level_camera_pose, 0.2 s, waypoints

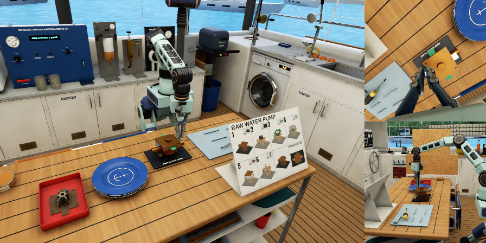R 19 602 930, 1 100 0, -99 1 -12, 8. Base. Camera 745, 2 50 87, 100 -5 0
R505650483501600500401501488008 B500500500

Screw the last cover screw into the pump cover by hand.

R503653482501600500402501481000
